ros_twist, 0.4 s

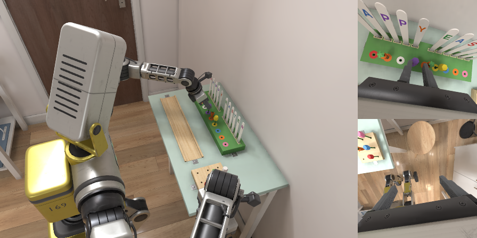R 298 -286 261, 0 0 -100, 0 -100 0, 110. L 582 296 97, 51 -8 -86, -7 -100 5, 27. Base. Camera 114 -502 947, 26 64 -72, 93 -37 1

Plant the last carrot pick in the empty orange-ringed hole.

right_twist: {linear: {x: 0.000, y: 0.000, z: 0.000}, angular: {x: 0.00, y: 0.00, z: 0.00}}
right_gripper: {position: 0.110}
left_twist: {linear: {x: -0.122, y: -0.208, z: 0.065}, angular: {x: 0.04, y: 0.02, z: 0.00}}
left_gripper: {position: 0.027}
cmd_vel: {linear: {x: 0.000, y: 0.000}, angular: {z: 0.000}}
